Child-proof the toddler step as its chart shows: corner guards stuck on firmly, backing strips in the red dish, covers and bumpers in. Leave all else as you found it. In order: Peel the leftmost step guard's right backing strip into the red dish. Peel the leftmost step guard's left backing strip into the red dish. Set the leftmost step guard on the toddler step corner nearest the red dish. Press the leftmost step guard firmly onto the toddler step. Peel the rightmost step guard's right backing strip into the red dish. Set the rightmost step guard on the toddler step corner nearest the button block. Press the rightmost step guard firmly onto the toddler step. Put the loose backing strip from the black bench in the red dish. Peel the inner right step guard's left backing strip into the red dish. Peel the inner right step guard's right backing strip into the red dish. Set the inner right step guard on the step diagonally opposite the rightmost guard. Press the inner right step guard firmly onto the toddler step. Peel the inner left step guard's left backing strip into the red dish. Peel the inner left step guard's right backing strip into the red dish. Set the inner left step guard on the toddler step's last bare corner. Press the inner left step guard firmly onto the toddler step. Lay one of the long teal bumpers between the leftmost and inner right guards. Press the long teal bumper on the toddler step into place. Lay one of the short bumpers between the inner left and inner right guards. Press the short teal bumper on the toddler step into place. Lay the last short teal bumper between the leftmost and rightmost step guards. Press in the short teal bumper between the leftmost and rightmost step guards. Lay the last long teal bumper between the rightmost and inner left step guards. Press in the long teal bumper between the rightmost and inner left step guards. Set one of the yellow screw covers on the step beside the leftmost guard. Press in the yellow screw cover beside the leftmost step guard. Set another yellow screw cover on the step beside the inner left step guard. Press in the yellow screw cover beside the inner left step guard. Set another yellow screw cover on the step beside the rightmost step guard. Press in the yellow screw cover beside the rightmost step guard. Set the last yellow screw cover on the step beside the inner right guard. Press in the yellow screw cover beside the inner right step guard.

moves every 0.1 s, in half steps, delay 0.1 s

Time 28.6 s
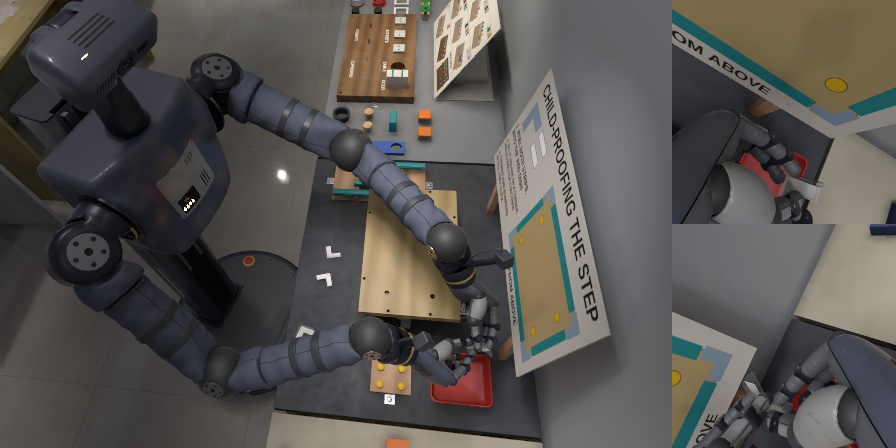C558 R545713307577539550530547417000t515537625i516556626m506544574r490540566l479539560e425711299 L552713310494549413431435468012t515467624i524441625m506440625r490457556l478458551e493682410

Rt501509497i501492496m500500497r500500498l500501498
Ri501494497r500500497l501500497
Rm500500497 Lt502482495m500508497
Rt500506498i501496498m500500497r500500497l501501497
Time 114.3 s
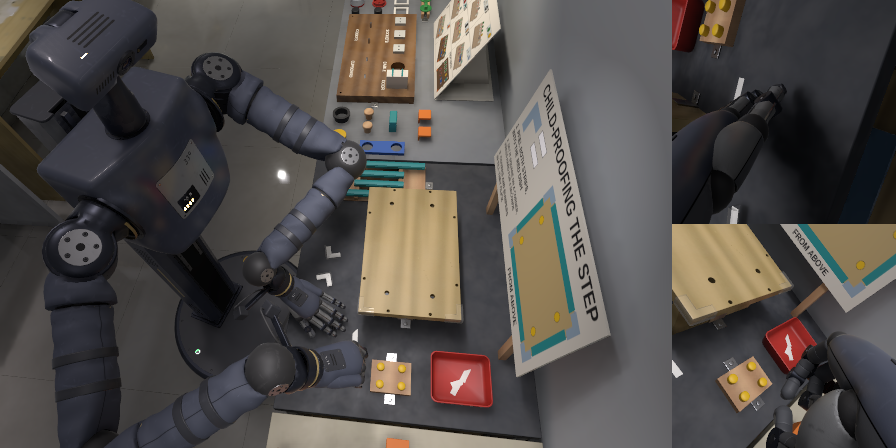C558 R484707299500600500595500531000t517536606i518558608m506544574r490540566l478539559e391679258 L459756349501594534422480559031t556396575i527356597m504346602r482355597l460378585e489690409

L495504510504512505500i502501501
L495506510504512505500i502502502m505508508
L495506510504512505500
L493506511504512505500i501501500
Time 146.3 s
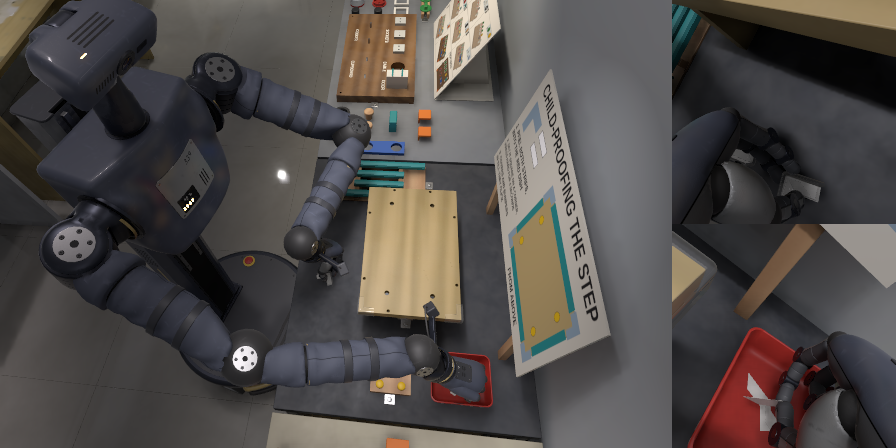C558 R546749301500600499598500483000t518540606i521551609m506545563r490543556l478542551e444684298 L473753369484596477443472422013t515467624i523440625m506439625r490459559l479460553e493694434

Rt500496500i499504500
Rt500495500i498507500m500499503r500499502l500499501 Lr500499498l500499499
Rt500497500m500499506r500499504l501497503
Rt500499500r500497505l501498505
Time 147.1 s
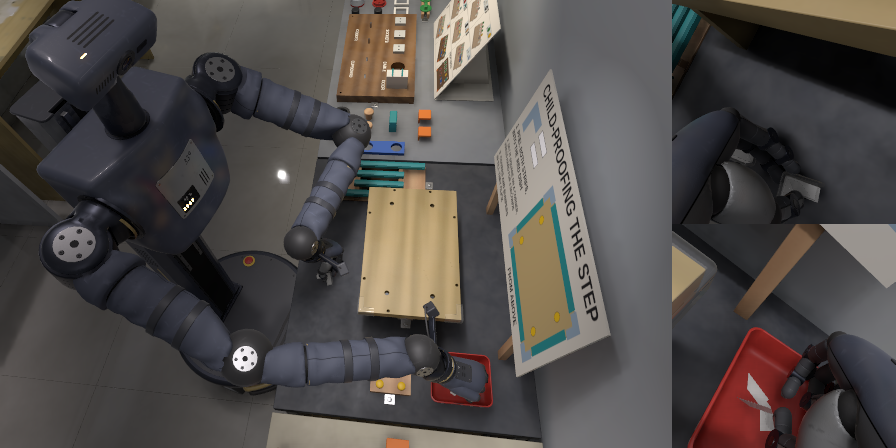C558 R546749301500600499598500483002t517535606i518560608m506544570r490541563l478539556e444684298 L473753369484596477443472422013t515467624i523440625m506439625r490457556l478458551e493694434

hold
Rm500500502r500500501l500500502
Rm500500502
Ri500498499m500500502l500500502
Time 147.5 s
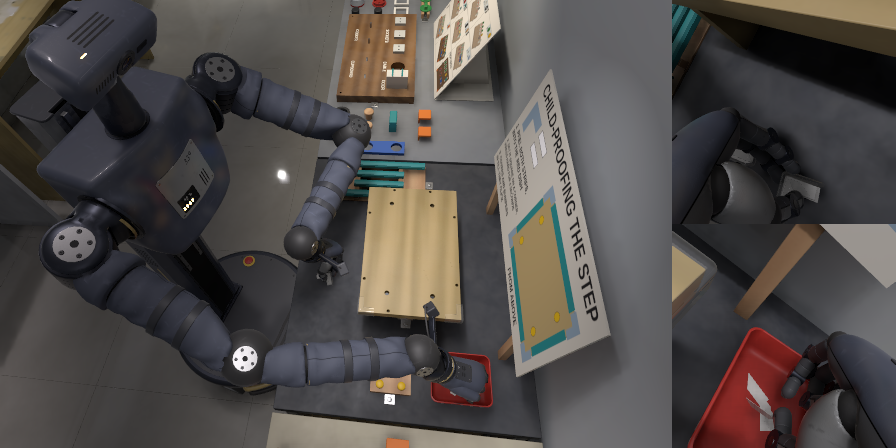C558 R546749301500600499598500483002t517535606i518560608m506544572r491540565l478539558e444684298 L473753369484596477443472422013t515467624i523440625m506439625r490457556l478458551e493694434

R499488502508504500500t500501500
R495470506520508498500t501504498i501495497m500500499r500500499l501500499
R492460507540516494500t500501499i500498499m499500500r499500500l501500500 L500488500
R486466510561524494500t501504498i501496498m500500498r499500498l500500498 L499466498
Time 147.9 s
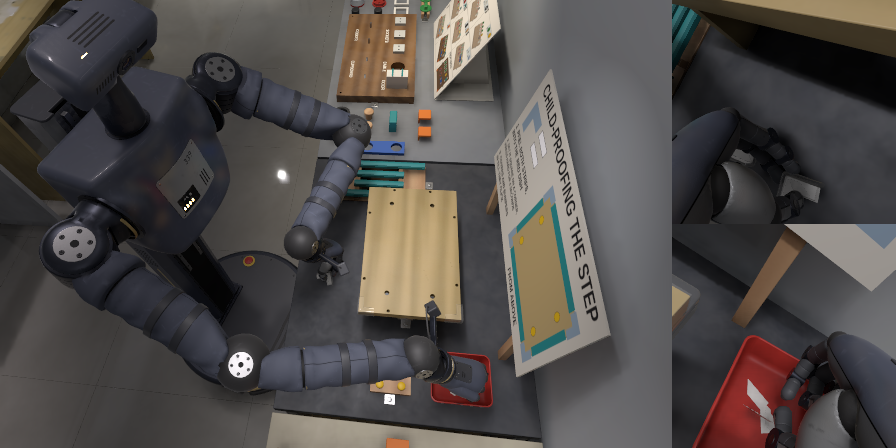C558 R546745302502600509598500479000t518537605i519557607m507543573r491540565l479539559e443683296 L473753369484596477443472422013t514467624i523440625m506439625r490457556l478458551e493694434

R485474511574528494500t500499502i500502502m500500501r500500501l500500501e464522463 L505434490489502499500
R486476509578532495500 L509406476477506499500e521458514
R487478506579534497500t499498502m500500502 L522392462463510497500e524450524
R489482504579536497500 L535392450452514494500e519456534
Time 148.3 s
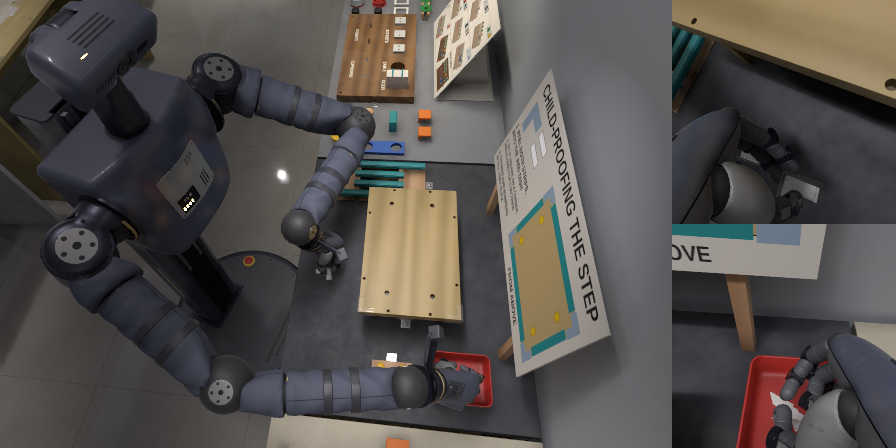C558 R543738306515577562590515459000t518536607i519558608m506543574r490540566l479539559e434690287 L475735364484592463440461430012t514466624i524439626m506439625r490457556l478458551e496686436

R491484497577536499500 L550402439449516491500e516460537
R491484492576538502500 L565414432450516486500t502482494i498511496
R494486487576538502500 L578430426452514481500
R495488483576540502500 L590446424458510479500
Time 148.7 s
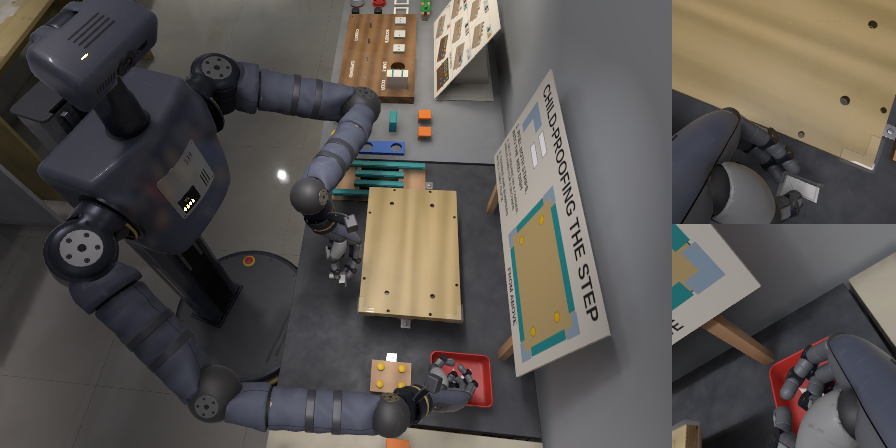C558 R542733306534539585579538451000t517536607i519558608m506543574r490540566l479539560e428697286 L486717351485577438430447451012t514466624i523439625m506439625r490457556l478458551e499680442

R498490480574540502500 L599464421466508479500e502496499
R499492477573542505500 L608480421473508479500e502496487
R505494482562536504500 L611492424480506481500e500500473
R510494491547528502500 L614502427487504485500e500500458
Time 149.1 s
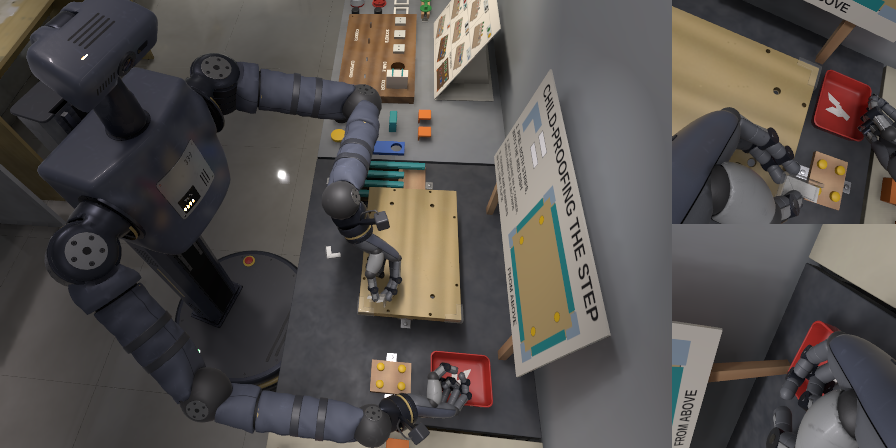C558 R543730301559494580563565458000t517536607i519558608m506543574r490540566l479539560e421706288 L508709334490562422420449469012t514466624i523440625m506439625r490457556l478458551e499679442

R508496500528518502500 L616514429494504487500e499496444
R504500501 L617524431498506488500e497496434
L614530436501508489500e494494425
L611538441504508493500
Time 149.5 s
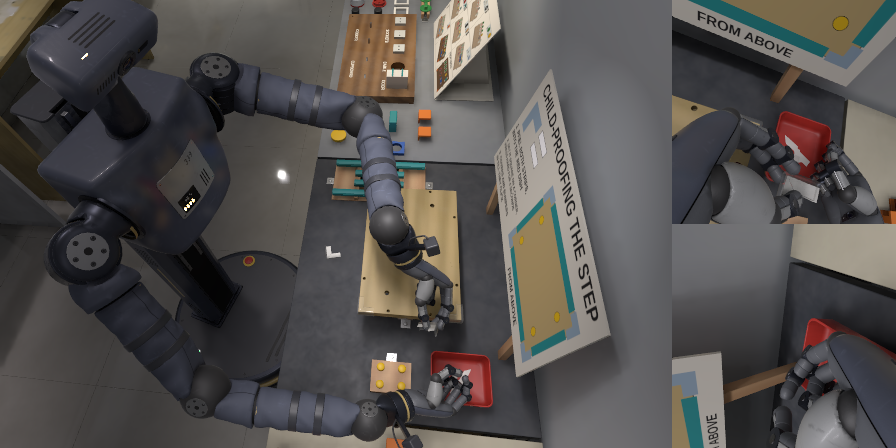C558 R545729300568482571558573463000t517536607i519558608m506543574r490540566l479539560e419709290 L532712318492560420414455475012t514466624i523440625m506439625r490457556l478458551e499678431

L600538450506506494500
L576532462505504496500
L547524477503502497500
L520514492
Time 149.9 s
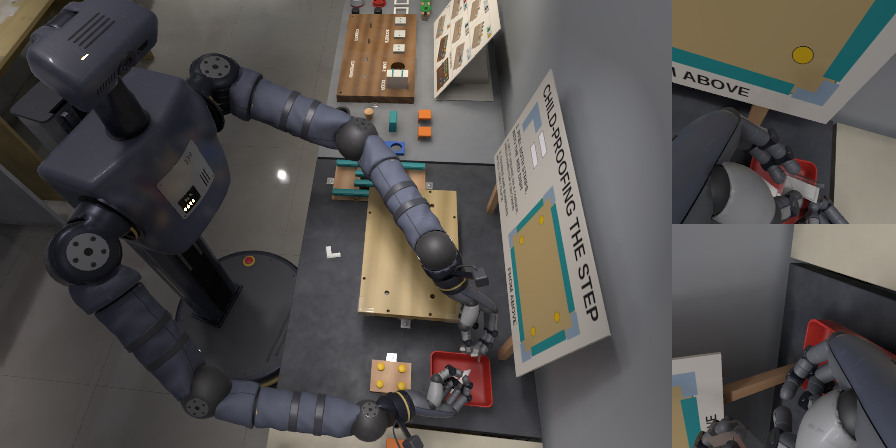C558 R545729300568482571558573463000t517536607i519558608m506543574r490540566l479539560e419709290 L551718309490563423411459478012t514466624i523440625m506439625r490457556l478458551e495677413

hold
hold
hold
hold
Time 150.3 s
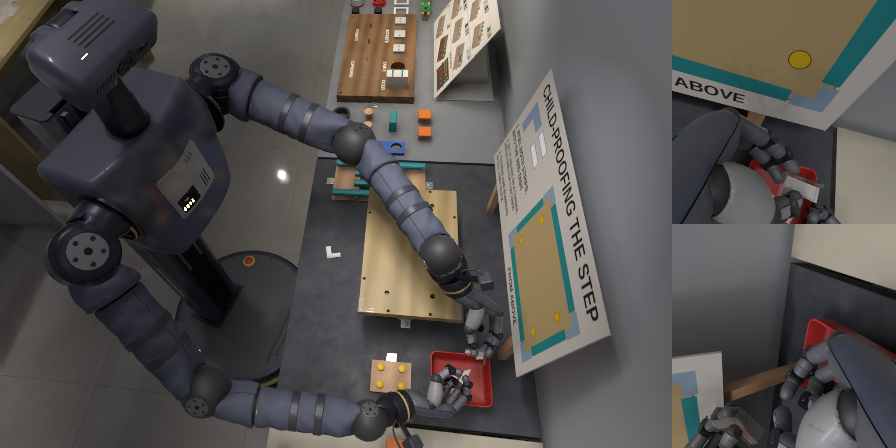C558 R545729300568482572558572463000t517536607i519558608m506543574r490540566l479539560e419709290 L552719308491563423411460478012t514466624i523440625m506439625r490457556l478458551e494677410

hold
L500502500
hold
hold
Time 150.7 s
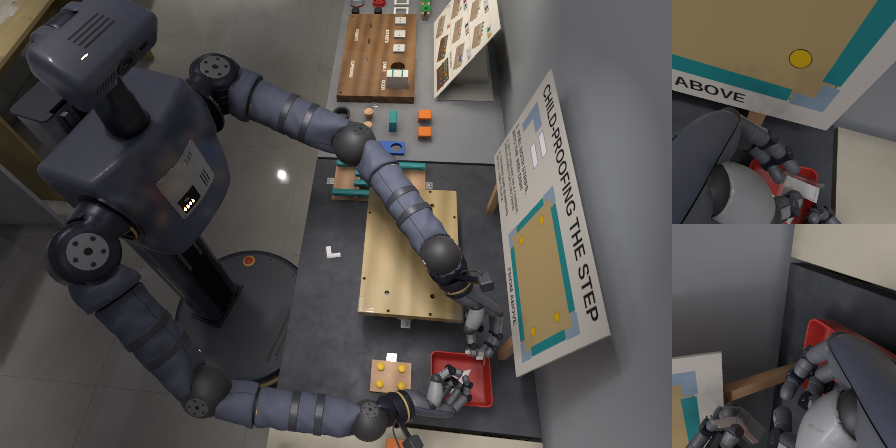C558 R545729300568482572558572463000t517536607i519558608m506543574r490540566l479539560e419709290 L552719308491563423411460478012t514466624i523440625m506439625r490457556l478458551e494677410

hold
R498488515499500496500
R497476530496500495500
R497468539494500495500
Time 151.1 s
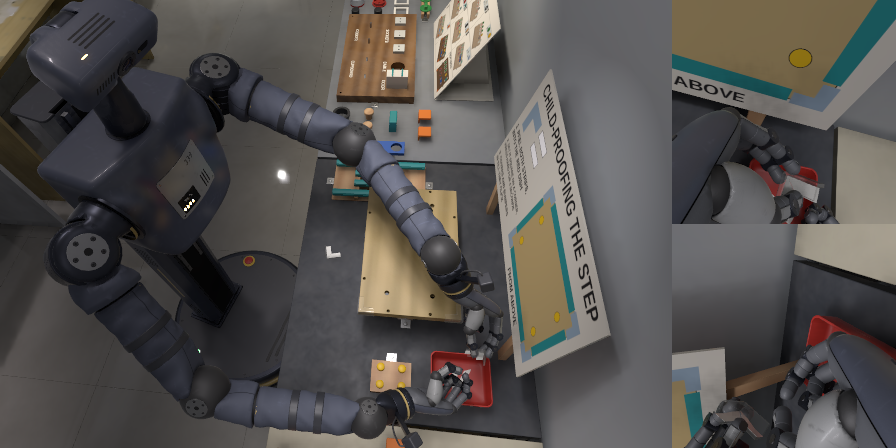C558 R545727302567482572559571463000t517536607i519558608m506543574r490540566l479539560e419709290 L552720308491563423411460478012t514466624i523440625m506439625r490457556l478458551e494677410

R501468537494500495500
R509482529496500495500 Lt503483494m500510495
R515498514
R514506504 L500500500
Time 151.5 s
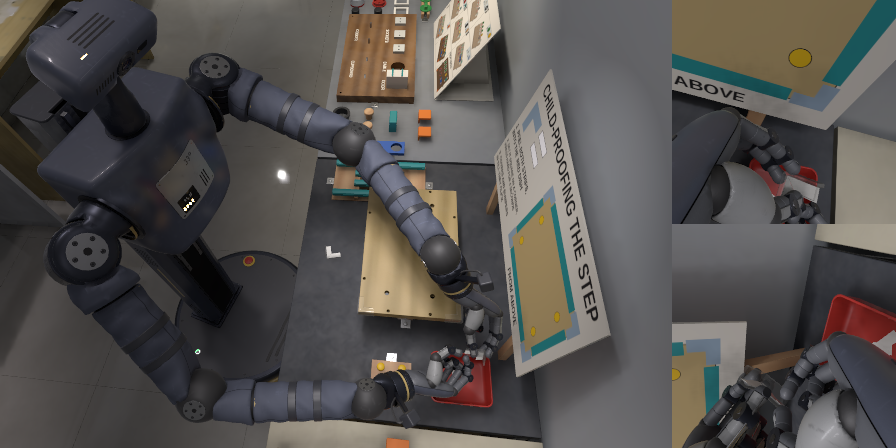C558 R545722309567482572561568460000t517536607i519558608m506543574r490540566l479539560e418708288 L552719308491563423411460478013t514467624i523440625m506439625r490457556l478458551e494677410

R506504498
R501504496i499501500
R500504494
R502504493
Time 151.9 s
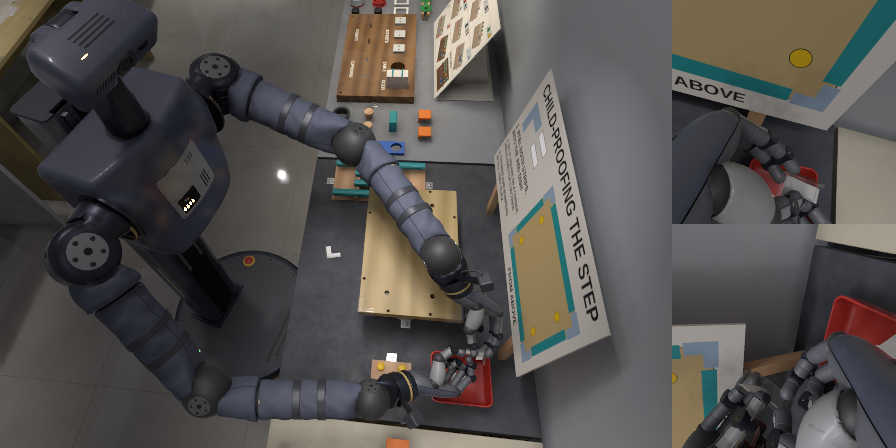C558 R547723309567482572561568460001t517535607i518558608m506543574r490540566l479539560e419709290 L552720308491563423411460478013t514466624i524440625m506439625r490457556l478458551e494677410

R502506493t501501499
R500504494
R498502494
R491498492t500501500
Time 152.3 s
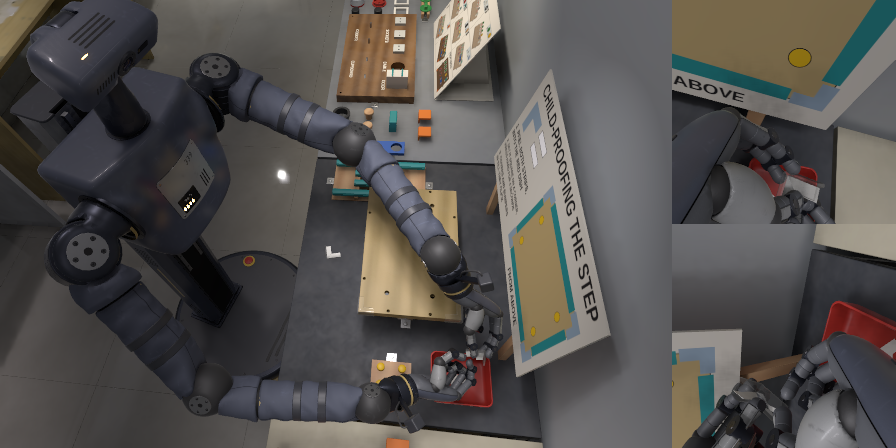C558 R547724307567482572561568460000t518536606i518558608m506543574r490540566l479539560e420709291 L552719308491563423411460478013t515467624i524440625m506439625r490457556l478458551e494677410

R483496491
R483502486
R490512480
R501524477
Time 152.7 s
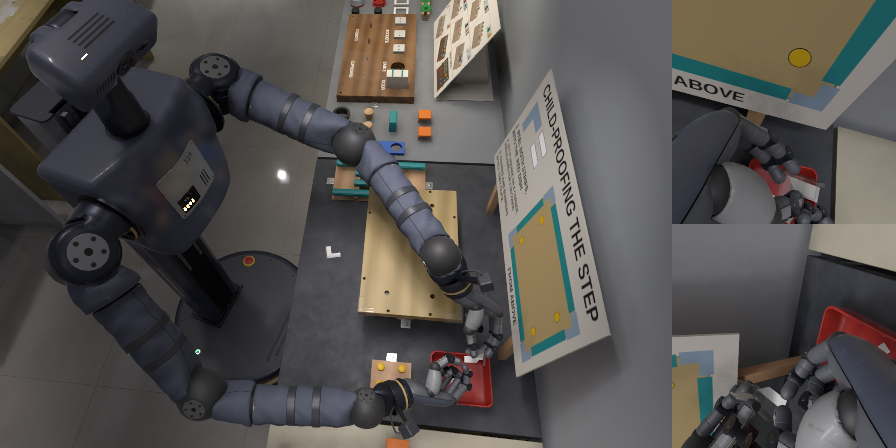C558 R544725304567482572561568460000t518536606i518558608m506543574r490540566l479539560e417709289 L552719308491563423411460478013t515467624i524440625m506439625r490457556l478458551e494677410

R509530476t500499500
R508520485
R503506495
hold
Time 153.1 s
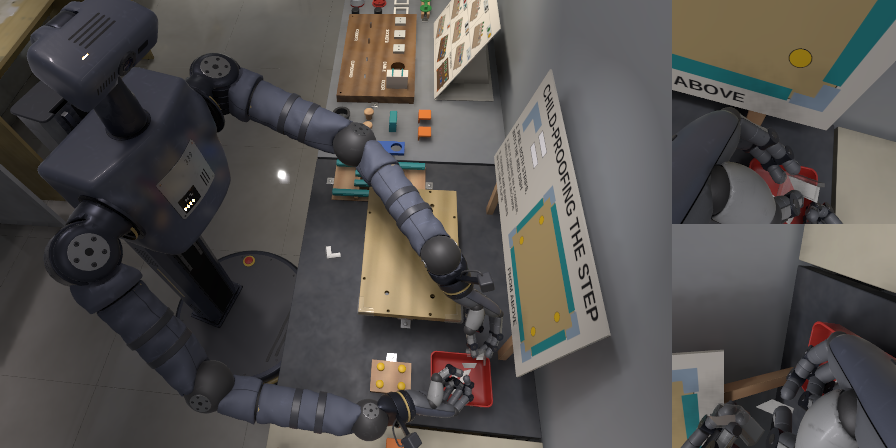C558 R545729300567482572562568460000t518536606i518558608m506543574r490540566l479539560e420710292 L552720308491563423411460478013t515467624i524440625m506439625r490457556l478458551e494677410

Li498512495
hold
hold
hold
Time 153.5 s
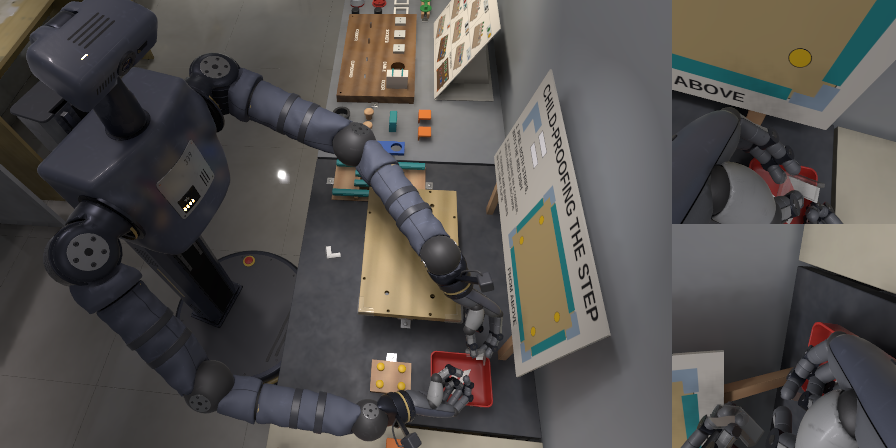C558 R545729300567482572561568460000t518535606i518558608m506543574r490540566l479539560e420710292 L552719308491563423411460478012t515467624i524440625m506440625r490457556l478458551e494677410

hold
hold
hold
hold
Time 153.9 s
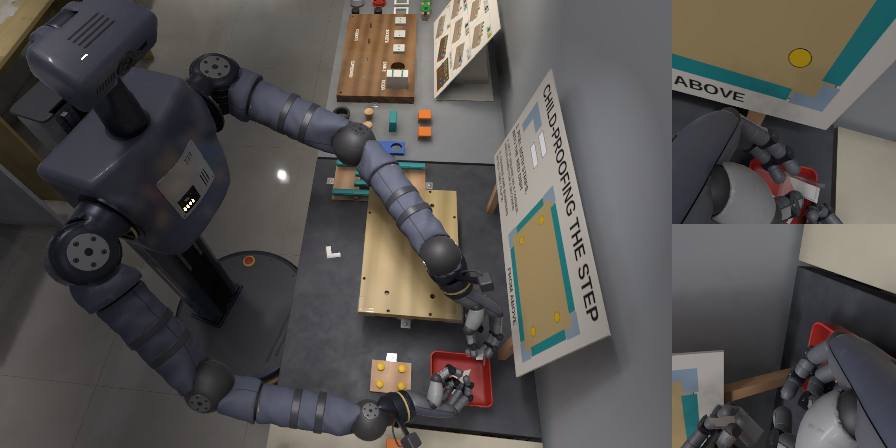C558 R545729300567482572561568460000t518535606i518558608m506543574r490540566l479539560e420710292 L552719308491563423411460478012t515467624i524440625m506440625r490457556l478458551e494677410

hold
hold
hold
hold
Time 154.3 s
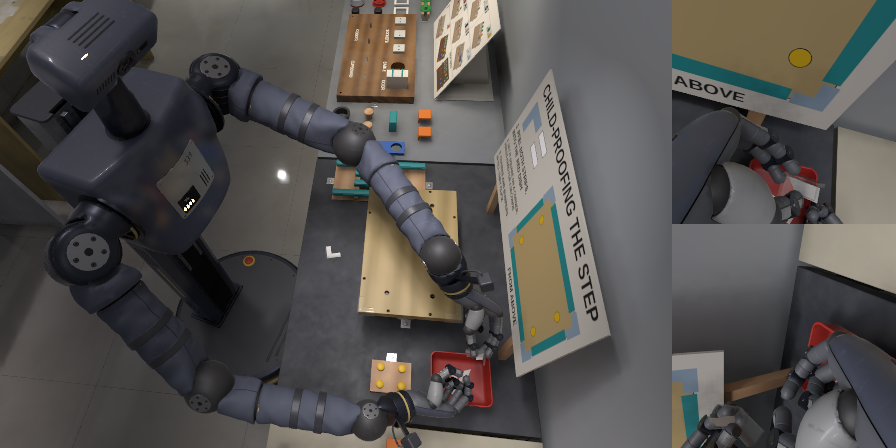C558 R545729300567482572561568460000t518535606i518558608m506543574r490540566l479539560e420710292 L552719308491563423411460478012t515467624i524440625m506440625r490457556l478458551e494677410

hold
hold
hold
hold
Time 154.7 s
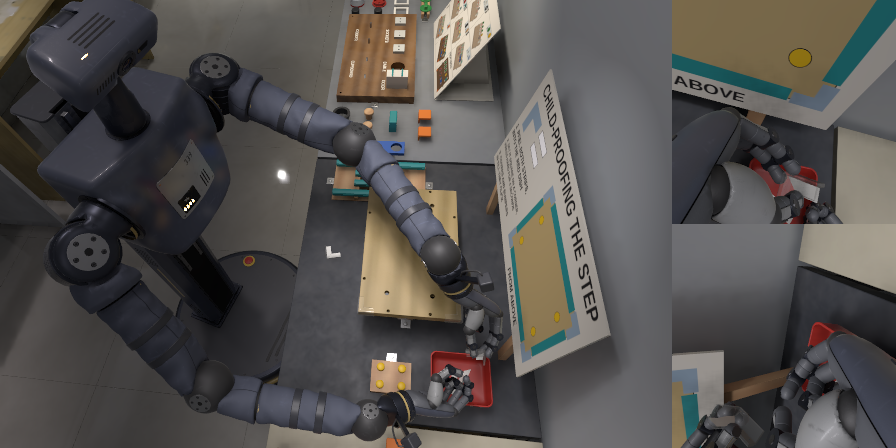C558 R545729300567482572561568460000t518535606i518558608m506543574r490540566l479539560e420710292 L552719308491563423411460478012t515467624i524440625m506440625r490457556l478458551e494677410

hold
hold
hold
hold
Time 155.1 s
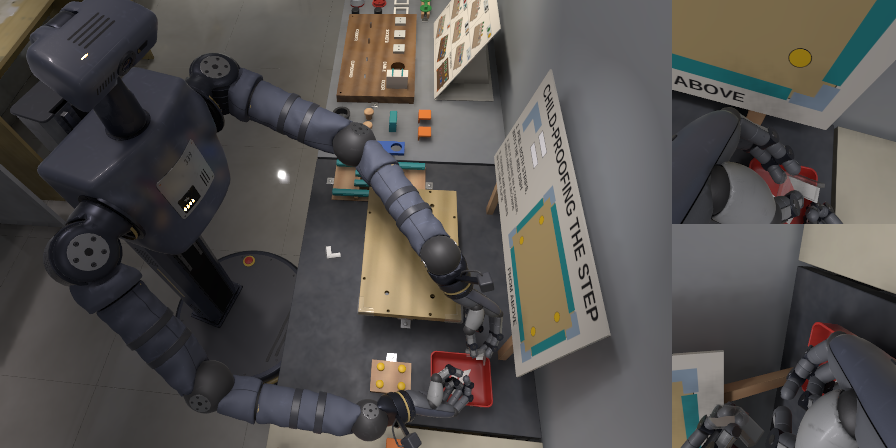C558 R545729300567482572561568460000t518535606i518558608m506543574r490540566l479539560e420710292 L552719308491563423411460478012t515467624i524440625m506440625r490457556l478458551e494677410

hold
hold
hold
hold
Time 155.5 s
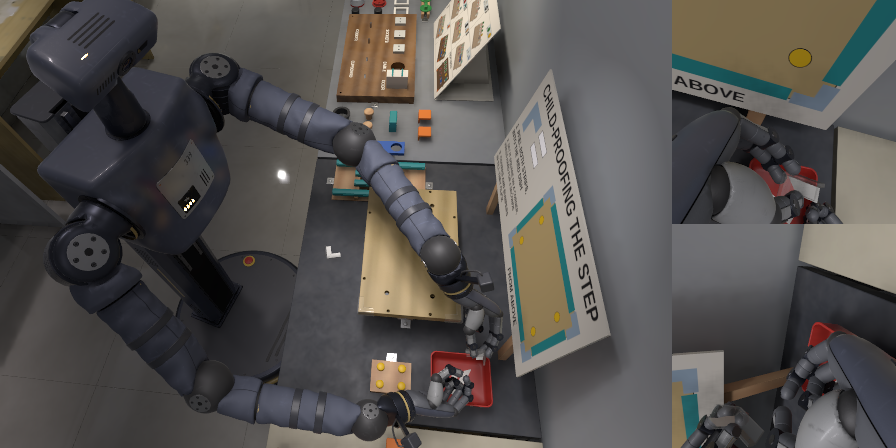C558 R545729300567482572561568460000t518535606i518558608m506543574r490540566l479539560e420710292 L552719308491563423411460478012t515467624i524440625m506440625r490457556l478458551e494677410

hold
hold
hold
hold
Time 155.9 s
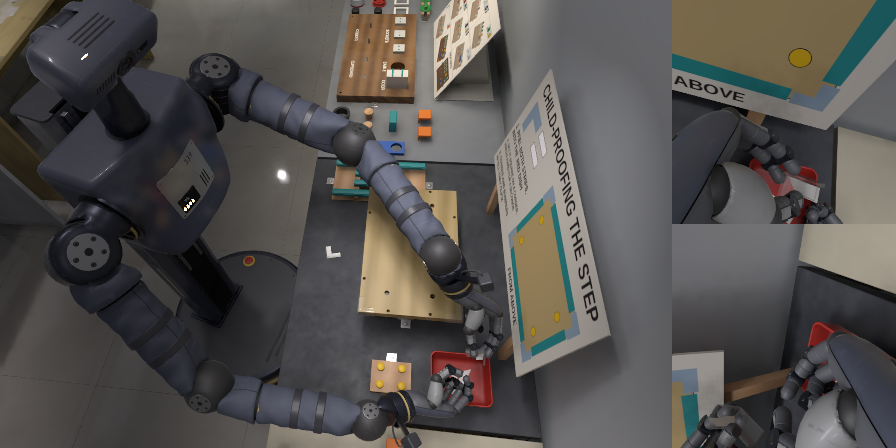C558 R545729300567482572561568460000t518535606i518558608m506543574r490540566l479539560e420710292 L552719308491563423411460478012t515467624i524440625m506440625r490457556l478458551e494677410

R504478505
R509454510499498502500e502474472
R512438513e505464463
R513438515499500502500e507464469
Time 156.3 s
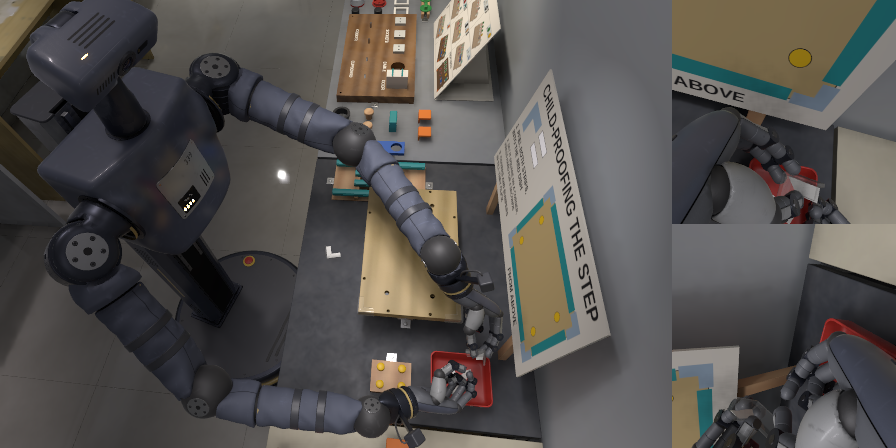C558 R547723302566483573561569460000t518535606i518558608m506543574r490540566l479539560e420708290 L552719308491563423411460478012t515467624i524440625m506440625r490457556l478458551e494677410

R519462513501500502500 Lt503483495
R522486510
R514504506
R506502500
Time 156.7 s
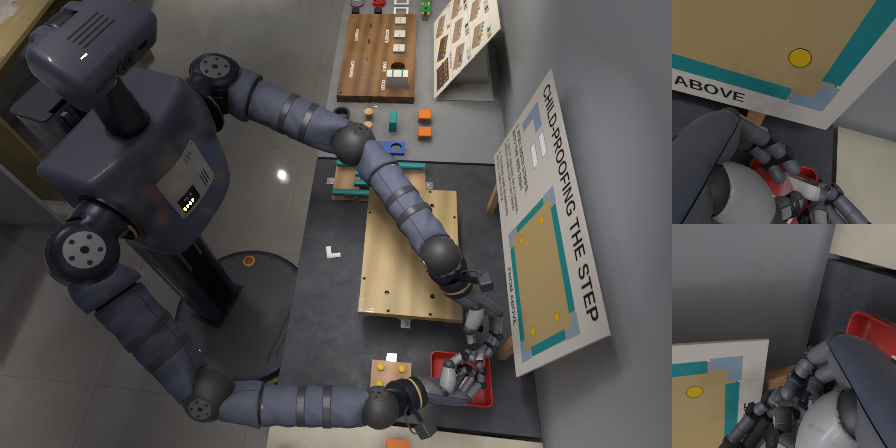C558 R550717304567483573560569460000t518535606i518558608m506543574r490540566l479539560e423703287 L552719308491563423411460478013t515467624i524440625m506440625r490457556l478458551e494677410

R501504496t500501500
R498506494 L498498499500502500500
R500508494
R501508496
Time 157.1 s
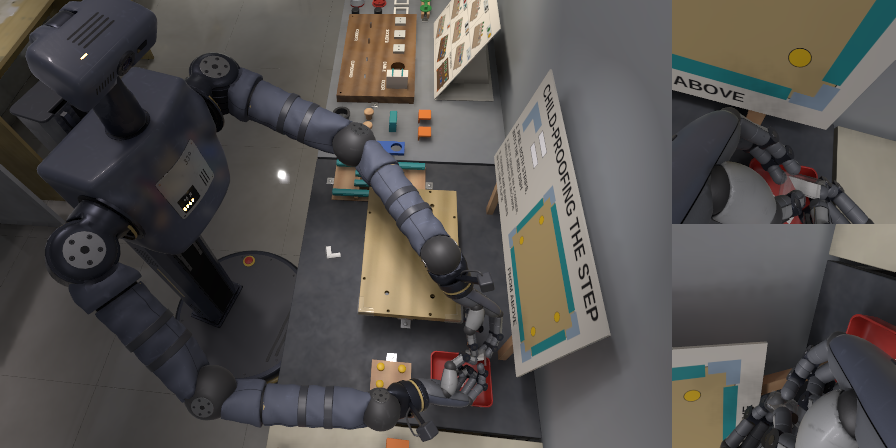C558 R550718303567483573560569460001t517535607i518558608m506543574r490540566l479539560e424703288 L552719308490563423411459478013t516467624i524440625m506440625r490457556l478458551e494677410

R500506494
R496504495
R488498493
R479496494
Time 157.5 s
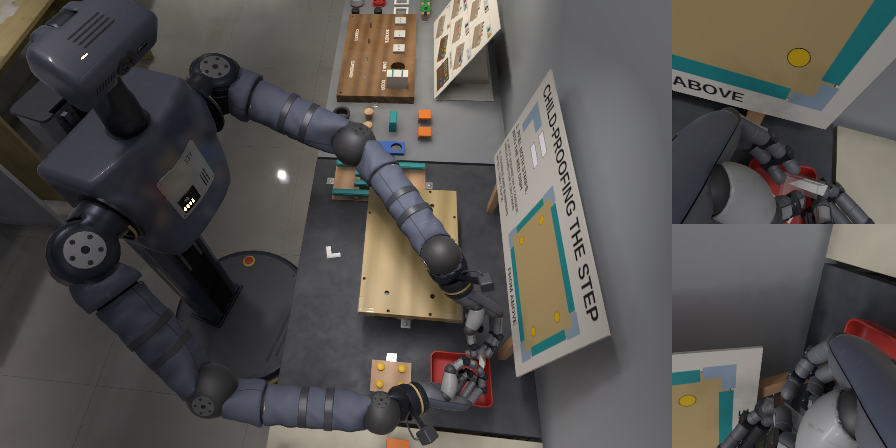C558 R550719302567483573560569461000t518536606i518558608m506543574r490540566l479539560e423704288 L552719308490563423411459478013t516467624i524440625m506440625r490457556l478458551e494677410

R475514493
R477536494
R486550494 Lt501482494m499509496
R494552495
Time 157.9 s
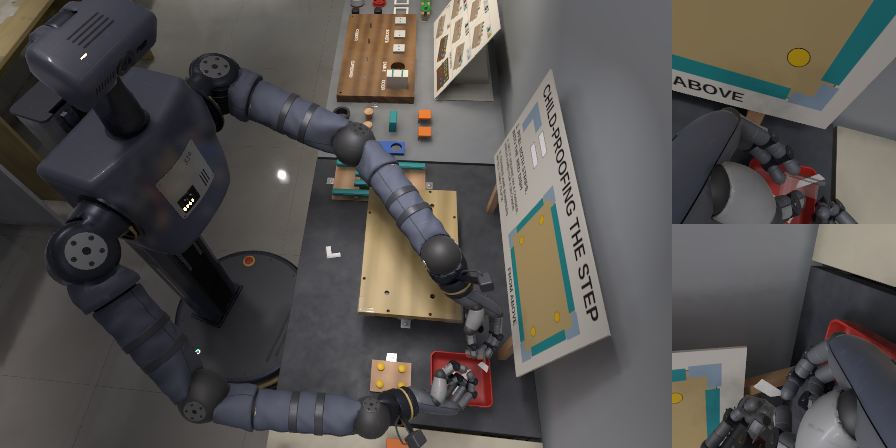C558 R545723301567484573560569460000t518536606i518558608m506543574r490540566l479539560e419706287 L552719308490563423411460478013t516467624i524440625m506440625r490457556l478458551e494677410

R499532498
R500512500
hold
hold
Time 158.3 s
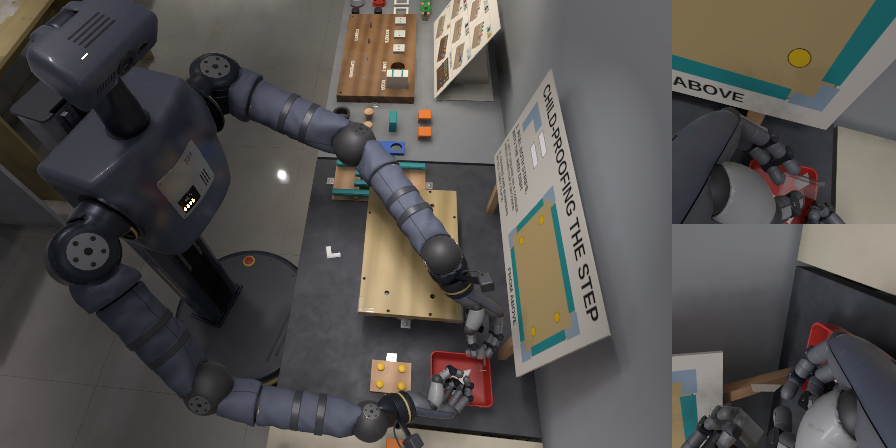C558 R545729300566483573561569461000t518536606i518558608m506543574r490540566l479539560e420709291 L552719308490563423411460478012t515467624i524440625m506440625r490457556l478458551e494677410

hold
hold
hold
hold
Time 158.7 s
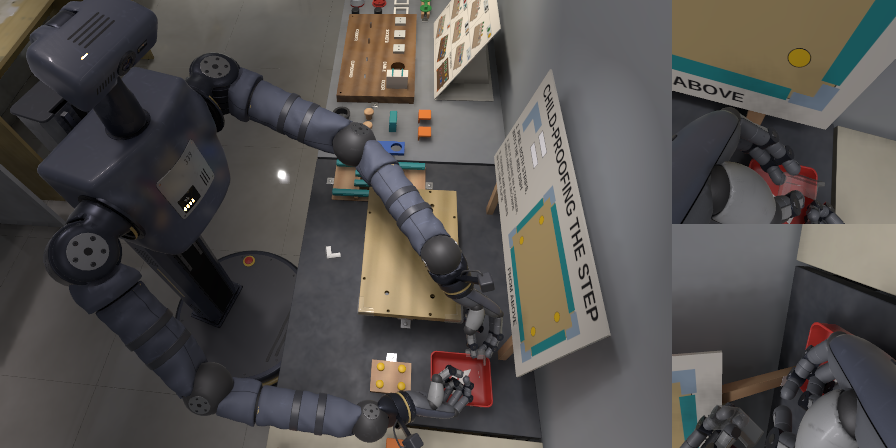C558 R545729300567483573560569460000t518536606i518558608m506543574r490540566l479539560e420709291 L552719308490563423411460478012t515467624i524440625m506440625r490457556l478458551e494677410

hold
hold
hold
Lt501482494
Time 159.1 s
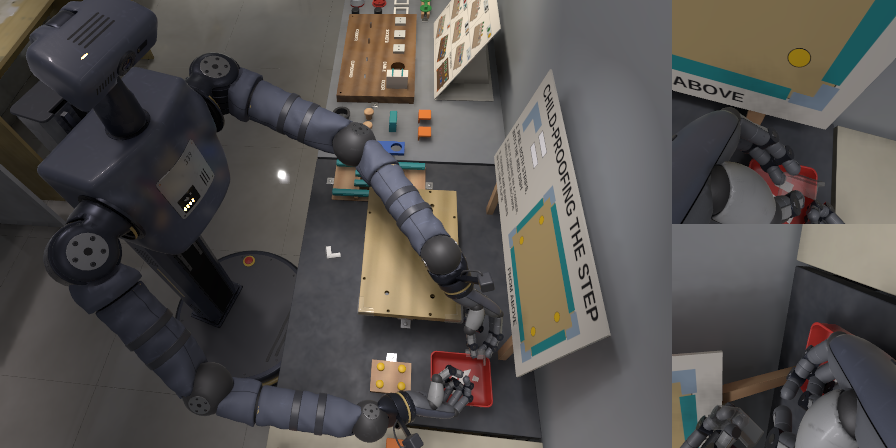C558 R545729300567483573560569460000t518536606i518558608m506543574r490540566l479539560e420709291 L552719308490563423411460478012t515467624i524440625m506440625r490457556l478458551e494677410

hold
hold
hold
hold
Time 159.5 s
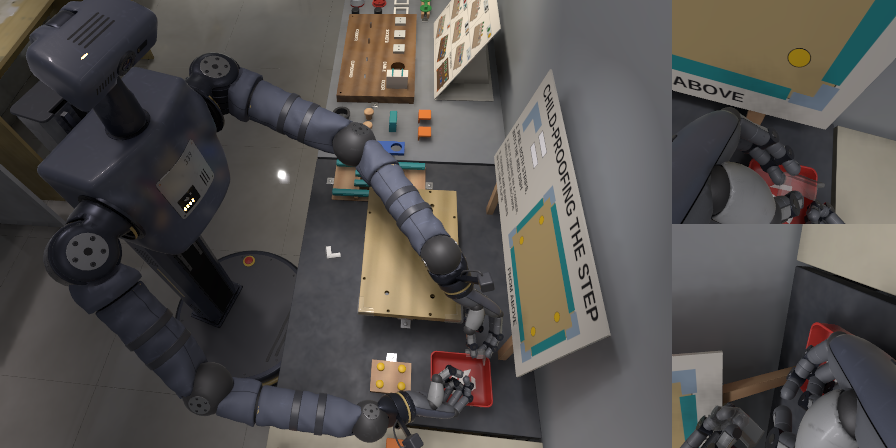C558 R545729300567483573560569460000t518536606i518558608m506543574r490540566l479539560e420709291 L552719308490563423411460478012t514467624i524440625m505440625r490457556l478458551e494677410

hold
hold
hold
hold
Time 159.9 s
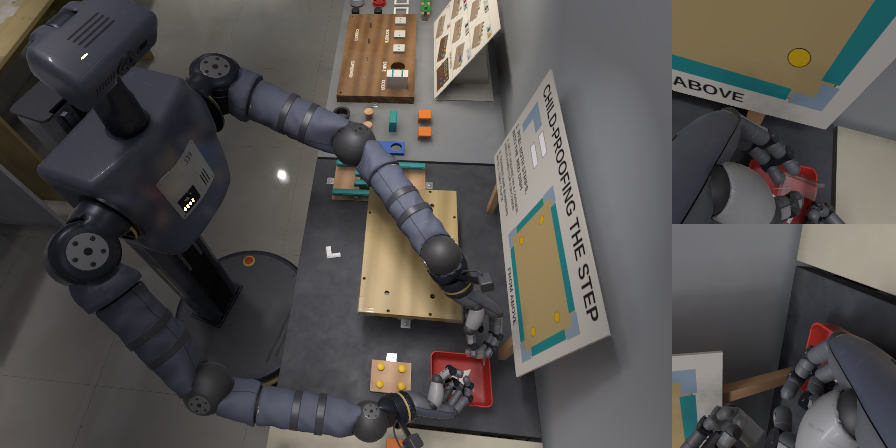C558 R545729300567483573560569460000t518536606i518558608m506543574r490540566l479539560e420709291 L552719308490563423411460478012t514467624i524440625m505440625r490457556l478458551e494677410

hold
hold
hold
hold
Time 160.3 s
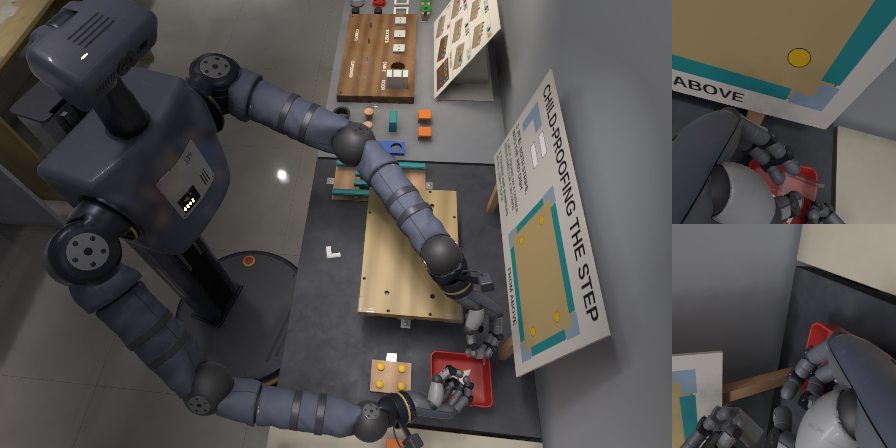C558 R545729300567483573560569460000t518536606i518558608m506543574r490540566l479539560e420709291 L552719308490563423411460478012t514467624i524440625m505440625r490457556l478458551e494677410

hold
hold
hold
hold
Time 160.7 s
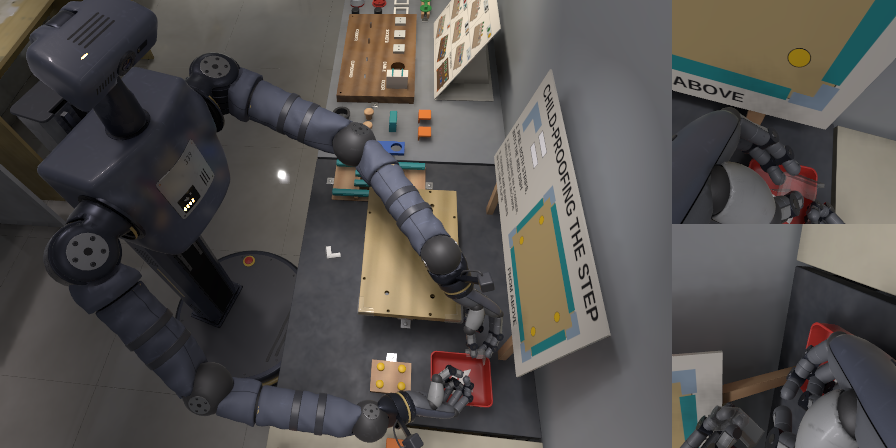C558 R545729300567483573560569460000t518536606i518558608m506543574r490540566l479539560e420709291 L552719308490563423411460478012t514467624i524440625m505440625r490457556l478458551e494677410

hold
hold
hold
hold
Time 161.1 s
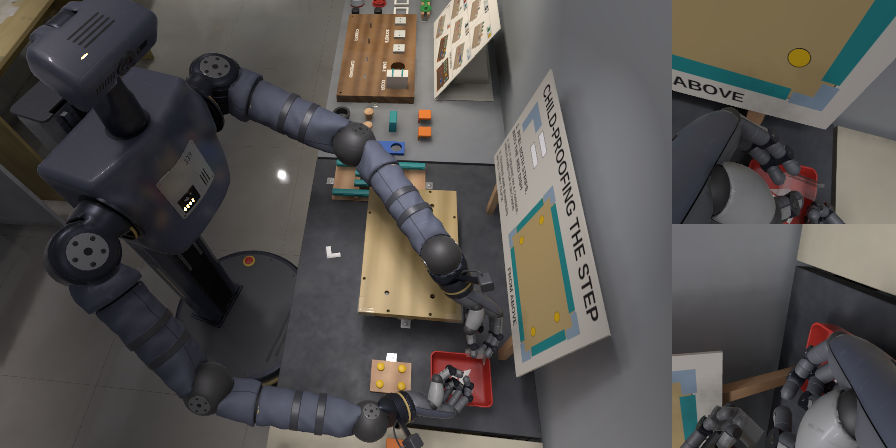C558 R545729300567483573560569460000t518536606i518558608m506543574r490540566l479539560e420709291 L552719308490563423411460478012t514467624i524440625m505440625r490457556l478458551e494677410

hold
hold
hold
hold
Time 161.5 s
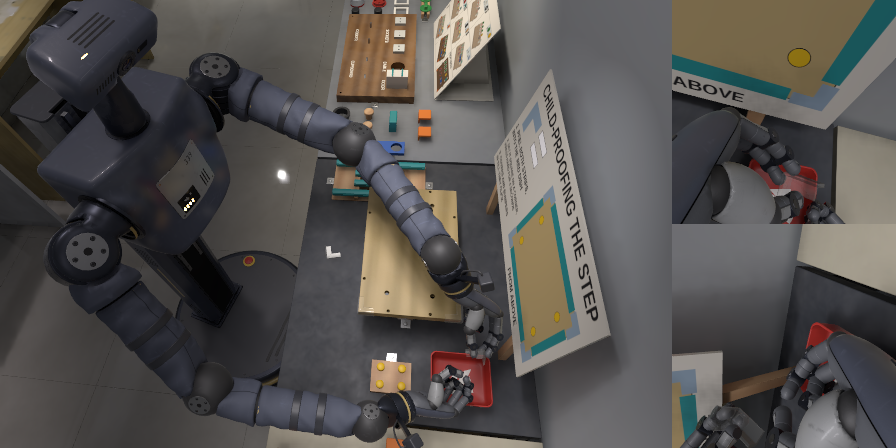C558 R545729300567483573560569460000t518536606i518558608m506543574r490540566l479539560e420709291 L552719308490563423411460478012t514467624i524440625m505440625r490457556l478458551e494677410

hold
hold
hold
hold
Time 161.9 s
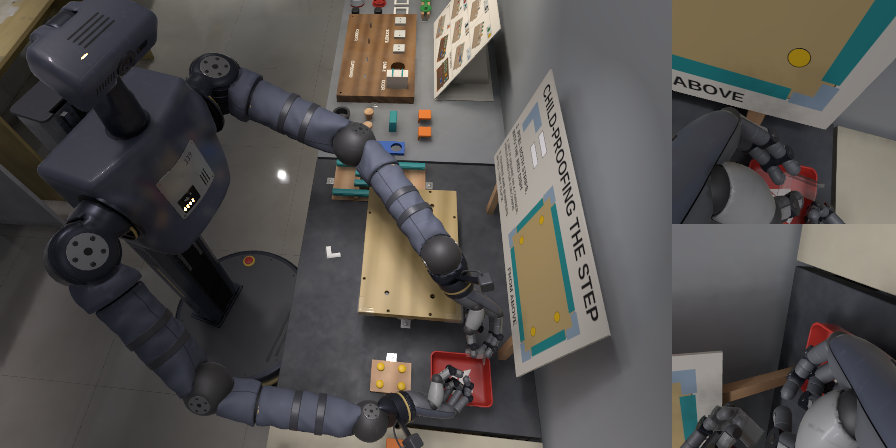C558 R545729300567483573560569460000t518536606i518558608m506543574r490540566l479539560e420709291 L552719308490563423411460478012t514467624i524440625m505440625r490457556l478458551e494677410

hold
hold
hold
hold
